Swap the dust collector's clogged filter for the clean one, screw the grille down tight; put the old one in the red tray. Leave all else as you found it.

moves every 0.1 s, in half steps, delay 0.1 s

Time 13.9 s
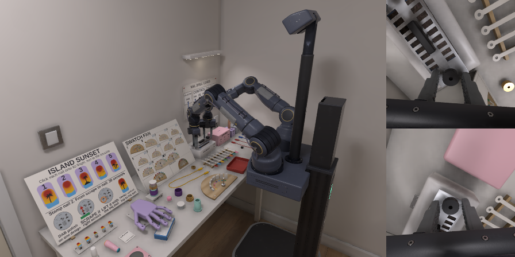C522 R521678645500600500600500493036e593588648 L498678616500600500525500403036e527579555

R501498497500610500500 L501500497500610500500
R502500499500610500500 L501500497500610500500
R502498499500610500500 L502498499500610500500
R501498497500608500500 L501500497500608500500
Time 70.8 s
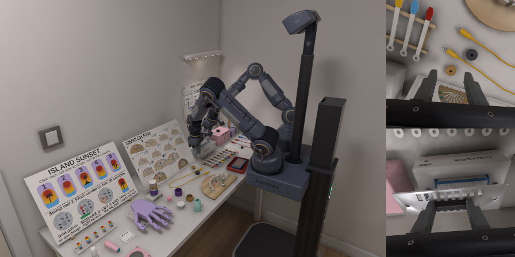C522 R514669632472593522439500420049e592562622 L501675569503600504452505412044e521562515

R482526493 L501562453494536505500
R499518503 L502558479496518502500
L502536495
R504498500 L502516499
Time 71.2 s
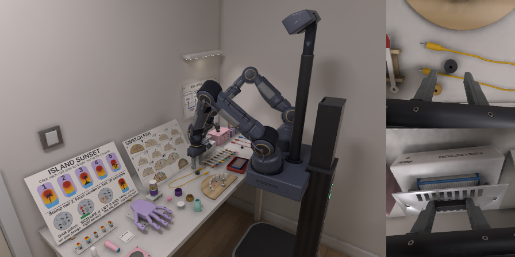C522 R509674630471593522440500420049e585567620 L501687560500600500431500427044e518566514

hold
hold
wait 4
R503498501 L503500501
hold
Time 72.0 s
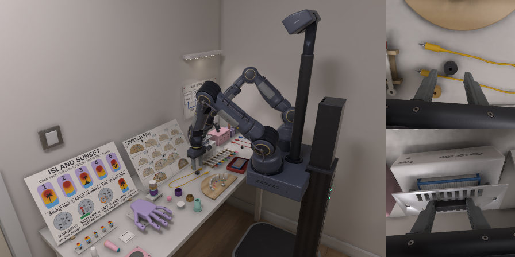C522 R509673630471593522440500420049e585567620 L501688560500600500432500427044e517567515

L503498501
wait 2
R502504499 L502508499
R502510499 L502520499
R503516501 L502530499
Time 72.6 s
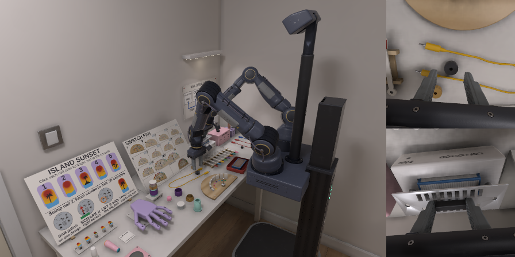C522 R509674630471593522440500420049e585567620 L501689560500600500432500427044e517567515

R504518500 L502538499e481528515
R504518500 L502534499
R502514499 L502522499
L502510499
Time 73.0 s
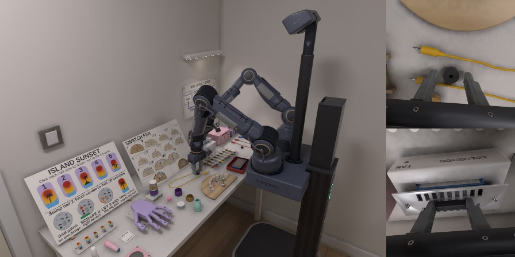C522 R509678631471593522440500420049e583569620 L501696560500600500432500427044e513572518

L502502499501500502460
L502498499500500500460
L502498499500500500460
hold
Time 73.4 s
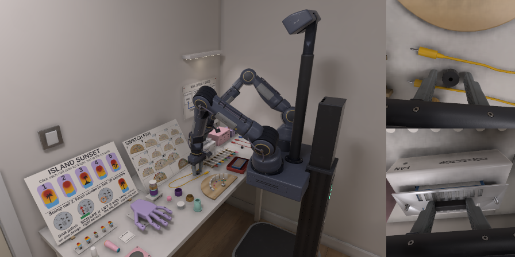C522 R509679630471593522440500420049e583569620 L501698560500600500432500427044e513573519

L504498498500500500463
hold
hold
hold
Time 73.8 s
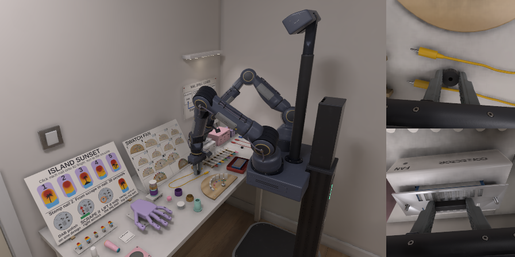C522 R509679630471593522440500420049e583569620 L501698560500600500432500427025e513573519

hold
hold
R502500499500500500515
hold
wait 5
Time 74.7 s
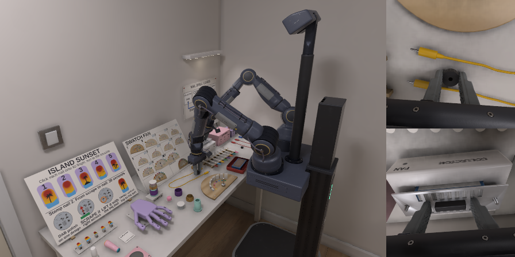C522 R509679630471593522440500420064e583569620 L501698560500600500432500427025e513573519

hold
R502484499 L501484502
R506468504500498500480 L502466504500498500500
R521456522499490494500 L501442517500490500500
R539456544498482486500 L501428537498480501500
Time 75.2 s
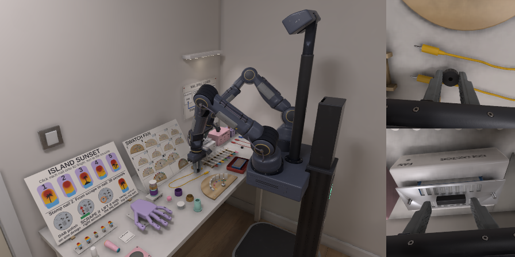C522 R510675631472593521441501419064e584568620 L501693560500600500433500426025e514571517

R559466570496470480500 L499436572498464501500
R577480589493462475500 L499448606500448500500
R582490595490458474500 L498462619500440500500
R581492593489456474500 L497466622501438502500e513520578
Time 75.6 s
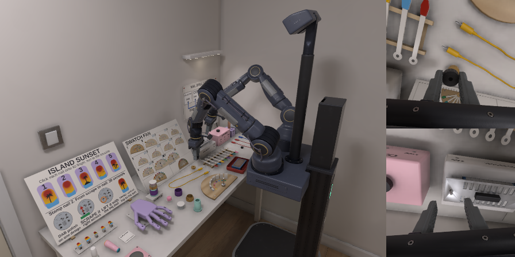C522 R523669647483598513462506408044e597567634 L500680578500600500459500409025e519566523

R575490585489460476500 L496466620501438502500
R566490574489464481500 L497466622503438501500
R547492551492474486500 L496472614503442501500
R529496531496484491500 L497482596500450500500
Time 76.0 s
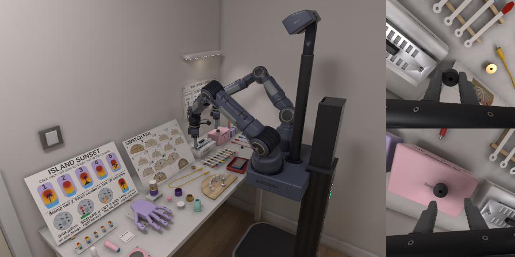C522 R538667665497600502490501401044e607571646 L499673605500600500505500400025e523571541

R514498511 L498502560500468500500
R505500502499498498500 L500520520503488501500
L500516500
hold
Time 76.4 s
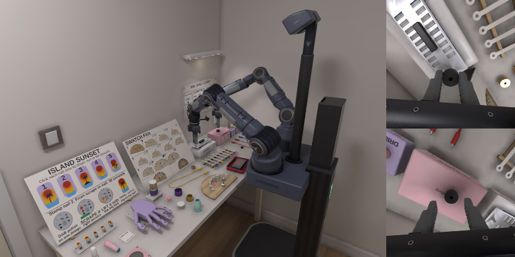C522 R541667668500600500495500400044e609573648 L499674616500600500525500403025e525578552

L501500497
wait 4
R500498496 L500498496
L499498494
hold
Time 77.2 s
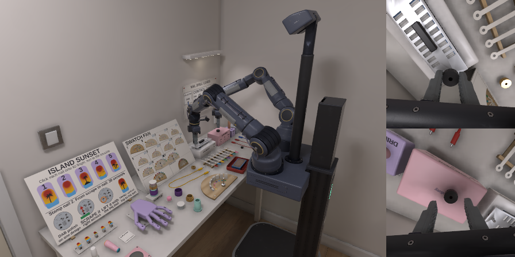C522 R541667668500600500495500400044e608573648 L498674616500600500525500403025e525578552

hold
hold
R501506497 L500502500
R501518497e496514511 L500506500
R501532497e493522514 L501510497
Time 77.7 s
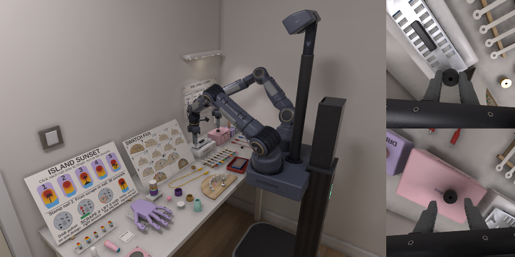C522 R541668668500600500495500400044e608573648 L498675616500600500525500403025e525578552

R502538499 L501512497
R501534497 L501514497
R501522497 L499512498
R501510497 L501506497
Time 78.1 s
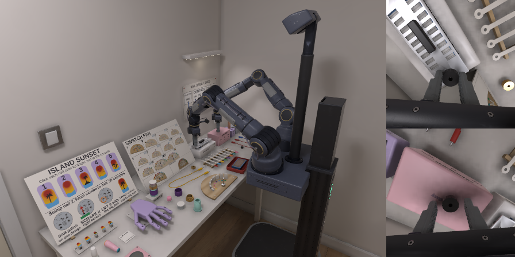C522 R541675668500600500495500400044e607577650 L498678616500600500525500403025e525579553

R502502499500500500460
R502500499500500500460
R501498497501500502460
R501498497501500502463
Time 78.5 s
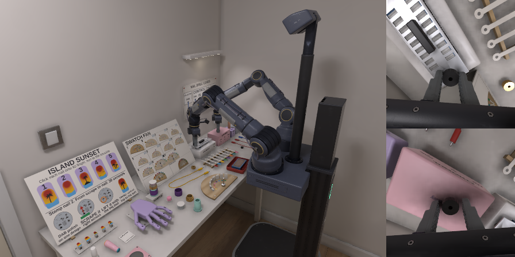C522 R541677668500600500495500400030e606578650 L498678616500600500525500403025e525580553

hold
hold
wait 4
R499486498
R498472496502494499500
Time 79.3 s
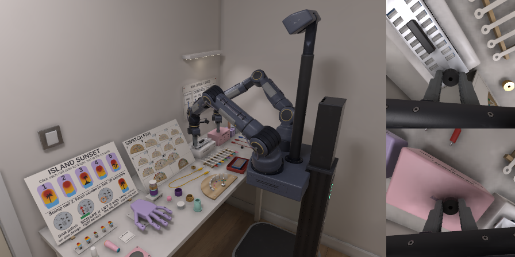C522 R541676668499600500495500400024e607578650 L498678616500600500525500403025e525580553

R488464483502472499500
R476468471500446500500
R468480462499428498500
R462492453499416498500
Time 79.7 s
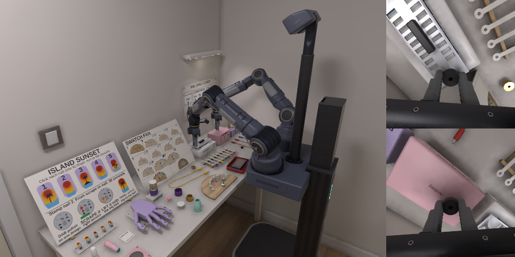C522 R538670665499600500517500401024e607576649 L498678616500600500525500403025e525580553

R459498452500412500500
R460498454501410502500
R458500451501408502500
R459500452500412500500e469530499
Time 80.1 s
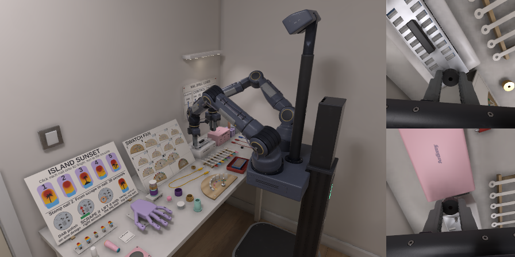C522 R529669655500600500574500432024e601579648 L498678616500600500525500403025e525580553

R463506457500420500500e470532500
R471512465500434500500e473528499
R483520477501458502500
R494524492501484502500
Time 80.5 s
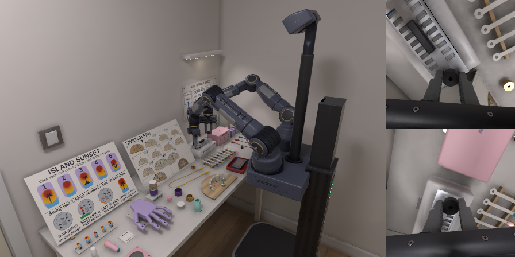C522 R521671646500600500599500485024e595585648 L498678616500600500525500403025e525580553

R501516497500496500500
hold
R502498499
hold
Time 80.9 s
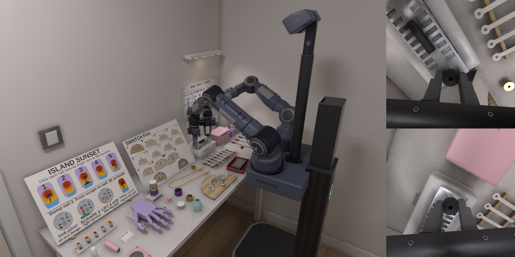C522 R520674645500600500600500493024e594587648 L498678616500600500525500403025e525580553

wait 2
R501502497
R501504497
R501510497
R501512497
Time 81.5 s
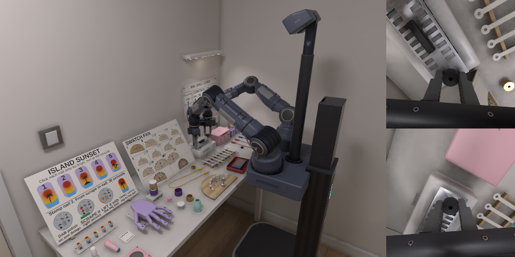C522 R520675645500600500600500493024e593587648 L498678616500600500525500403025e525580553

R502514499
R502514499
hold
hold
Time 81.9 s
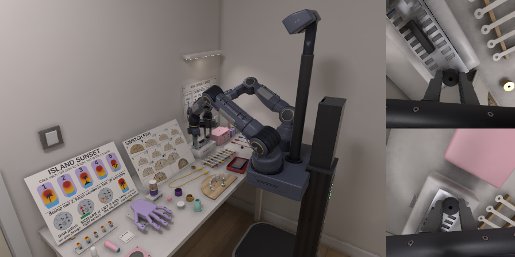C522 R520678645500600500600500493024e593589649 L498678616500600500525500403025e525580553

R502500499
hold
R502500499501526502500 L500502500500524500500
R502500499501570502500 L500502500500568500500
R500500500500600500500 L500502500500602500500
R500500500500610500500 L500502500500612500500e474522485
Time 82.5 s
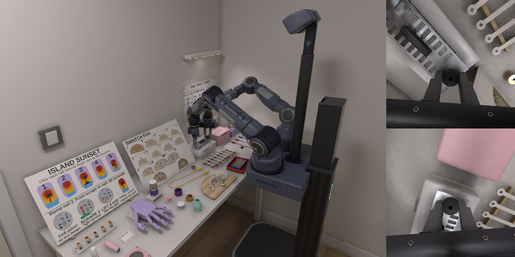C522 R520678645500600500595500470024e592588647 L498678616500600500502500400025e523580552

R500500500501610502500 L500502500500612500500
R500500500502612499500e490490483 L500502500500612500500
R500500500500610500500 L502502499500610500500
R500500500500610500500 L502502499500612500500
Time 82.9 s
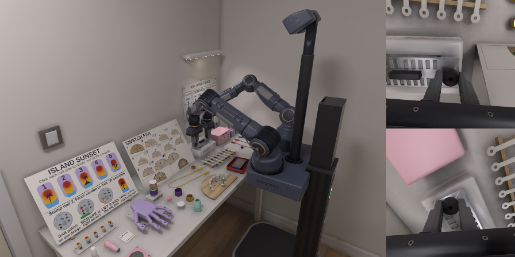C522 R520678645500600500541500409024e590584644 L498678616500600500427500432025e519584549

R500500500500610500500 L502502499500612500500
R500500500500610500500 L502502499501612502500
R500500500500610500500 L502502499500612500500
R502500499500612500500 L502502499500614500500e481526491
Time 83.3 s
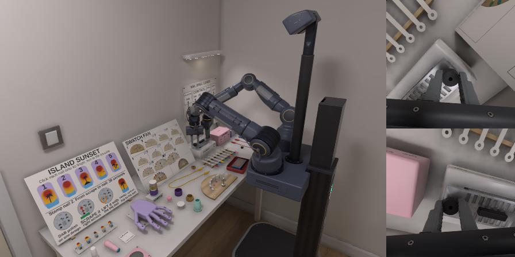C522 R520678645500600500461500408024e588580639 L498678616500600500400500508025e515587546

R502500499502612499500 L502502499501614502500
R502500499502610499500e487492480 L502502499500610500500
R500500500500586500512 L502502499500586500511
R500500500500538500500 L502502499500540500500
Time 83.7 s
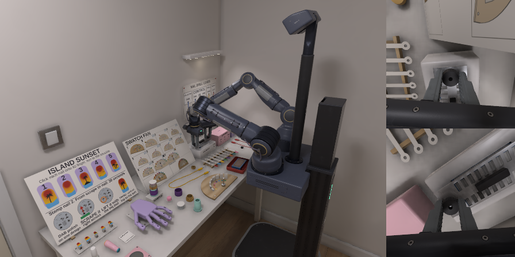C522 R520678645500600500405500469024e586577634 L498678616500600500440500580025e512591544

L502502499500512500500
hold
R502500499
hold
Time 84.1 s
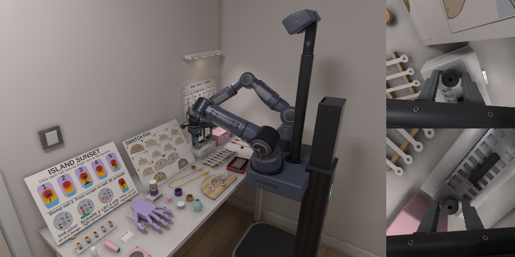C522 R520679646500600500401500486036e585577633 L498679616500600500455500589036e511592544

R503498497500476500500 L502498499500476500500
R501498497500432500500 L502498499500432500500
R502498499500400500500 L502498499501400502500e510490509
R503498501500388500500 L502498499501390502500
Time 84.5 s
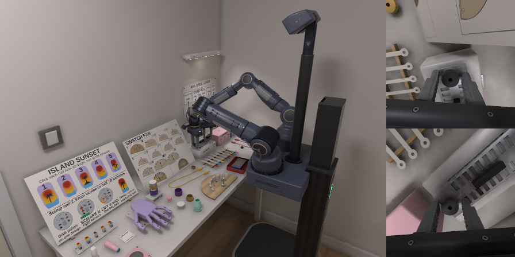C522 R520679645500600500407500463036e586578634 L498679616500600500436500577036e512591544

R502498499500388500500 L502498499500388500500
R501498497500390500500 L502496499500390500500
R501498497500392500500 L501498497500392500500
R501498497500390500500 L501498497500390500500
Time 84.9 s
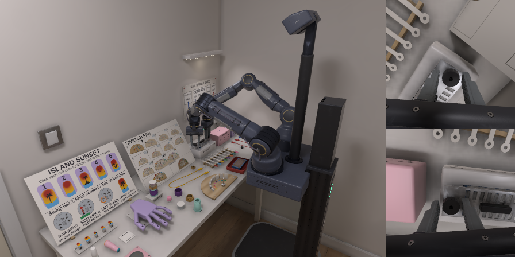C522 R520679645500600500466500406036e588581639 L498679616500600500400500503036e515587547

R502500499500392500500 L501498497500390500500e511492510
R502500499500388500500 L502496499501388502500
R502498499500390500500e511522524 L502498499501392502500
R504498498500390500500 L502498499500390500500
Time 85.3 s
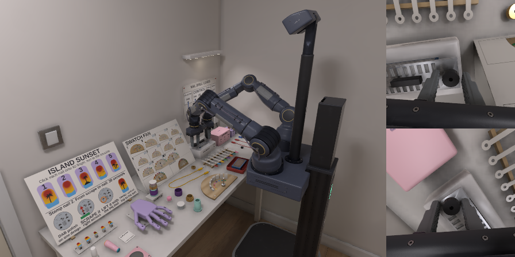C522 R520679645500600500547500412036e590584643 L498679616500600500431499428036e519584549

R504498498500392500500 L501498497502390499500
R501498497500392500500 L501498497500392500500
R501498497500414500500 L501498497500416500500
R501498497500458500500 L502500499500458500500
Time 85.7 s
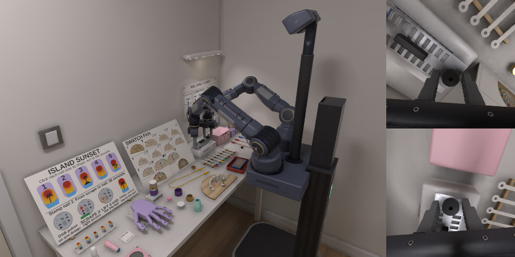C522 R521678645500600500597500475036e592588648 L498678616500600500506500400036e524580552

hold
L501498497
R500498500501500502464 L501498497501500502464
hold
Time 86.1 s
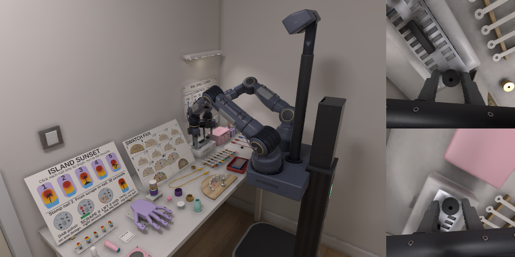C522 R521678645500600500600500493036e592589648 L498678616500600500525499403036e525580553

hold
R501500497
hold
hold
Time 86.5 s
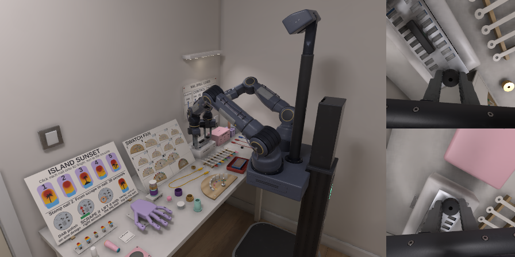C522 R520678645500600500600500493025e593588648 L498679616499600500525500403026e525580553

R501500497500526500500 L502498499500526500500
R501500497500570500500e495498494 L502498499500570500500e480516489
R501500497500600500500 L502498499499600498500
R501500497500608500500 L502498499499608498500
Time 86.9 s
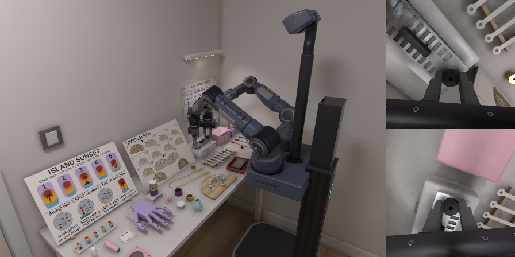C522 R521678645500600500595500469025e592588647 L498679616499600500501500400026e523581552

R499500498500610500500 L502498499500610500500
R499500498500612500500 L502498499500612500500
R499500498501610502500 L502498499499610498500
R499500498501610502500e491490484 L502498499500610500500
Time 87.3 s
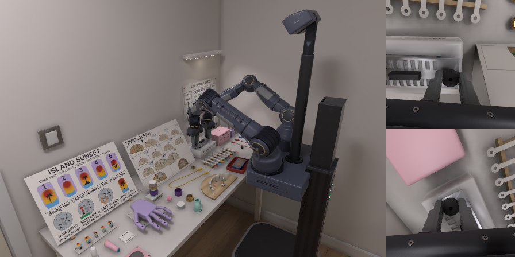C522 R521678645500600500542500409025e590584643 L498679616500600500427500432026e519584549

R499500498501610502500 L502498499500610500500
R500500500501610502500 L502498499500610500500
R500500500501610502500 L502498499500608500500e481524491
R500500500500612500500 L502498499500612500500
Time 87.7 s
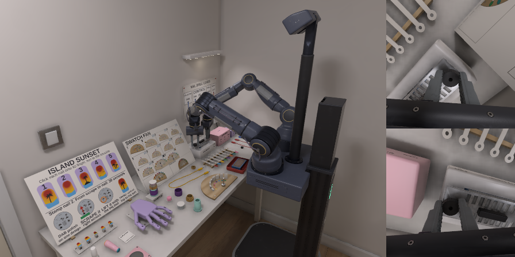C522 R521678645500600500461500408025e589580639 L498679616500600500400500508026e515587546

R500500500500610500500 L502498499500610500500
R500500500501610502500 L502498499500608500500
R501500502503586501511 L502498499500586500510
R501500502503542501500 L502498499500542500500
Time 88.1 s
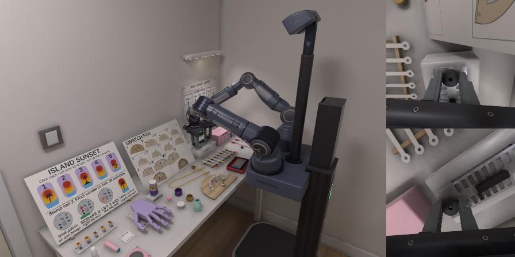C522 R521678645500600499405500468025e586577633 L498679616500600500439500579026e512591544

hold
hold
L502500499500500500500
hold
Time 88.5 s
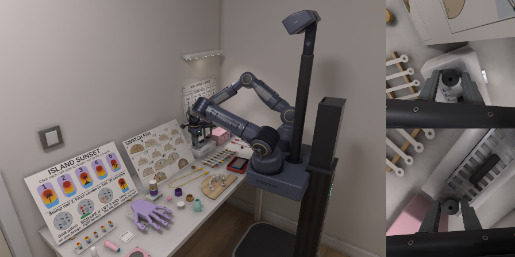C522 R520679645500600500401500486036e585577632 L498679616500600500455500589036e511591543

hold
hold
R501498497500454500500 L501498497500454500500
R501498497500408500500e511518530 L501498497500408500500e506494508
R502498499500392500500 L502498499500392500500
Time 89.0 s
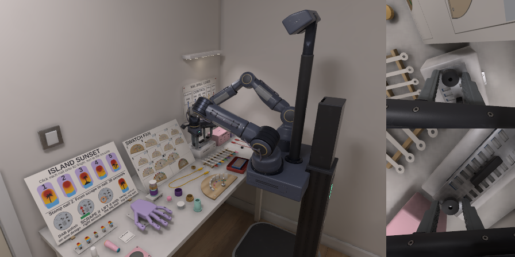C522 R520679645500600500404500472036e585577633 L498679616500600500443500582036e512591544

R503498501500388500500 L502498499500388500500
R502498499500390500500 L502498499500390500500
R502498499500390500500 L502498499500390500500
R501498497500390500500 L502498499500390500500
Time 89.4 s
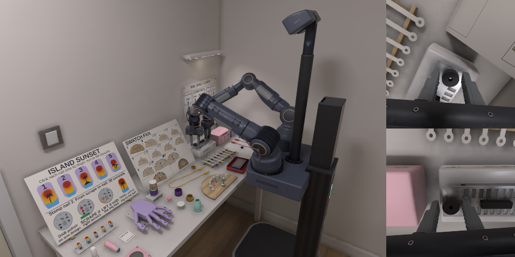C522 R520678645500600500456500410036e589580639 L498679616500600500401500514036e515587546

R502498499500392500500 L501498497500392500500e512490512
R502500499500390500500 L501498497500388500500
R501500497500388500500 L501498497500388500500
R501500497502388499500e507526521 L501498497500390500500
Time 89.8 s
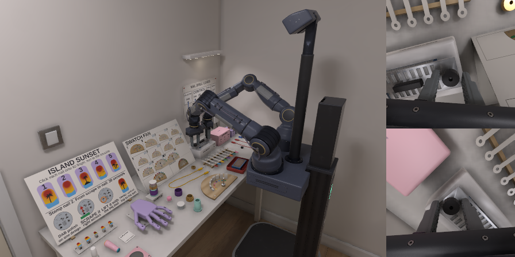C522 R520678645500600500536500407036e591583644 L498679616500600500423500436036e518584549

R502498499500392500500 L502498499500392500500
R502498499500390500500 L504498498500390500500
R502498499501398502500 L501498497501398502500e515494513
R501498497500434500500 L501498497501434502500
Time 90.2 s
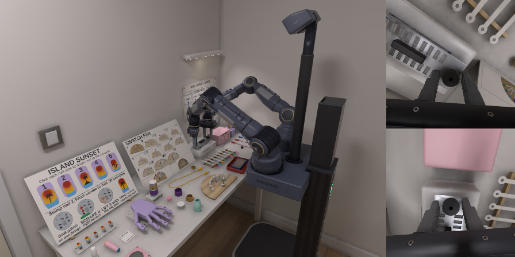C522 R520678645500600500593500464036e592588648 L498679616500600500496500400036e523581552

hold
L502498499500498500500
R501498497501500502464 L502498499500500500464
hold
